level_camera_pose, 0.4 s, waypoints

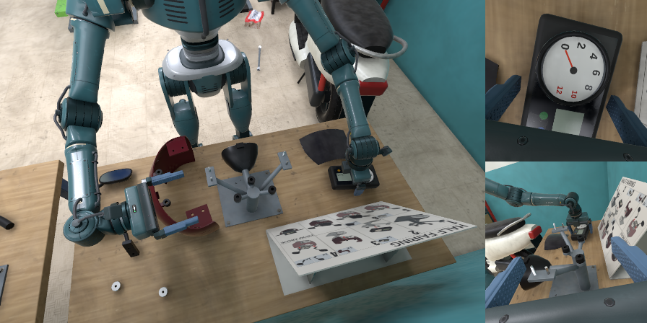R -128 518 187, 92 11 38, 38 0 -92, 110. L 399 758 348, 26 97 1, 4 0 -100, 110. Base. Camera 786, 1 88 48, 100 -1 0
R468630297592511538538500408110 L600690337526597501504500400110 B500500500

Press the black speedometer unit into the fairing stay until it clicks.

R468629297 L600691337526597501504500400110
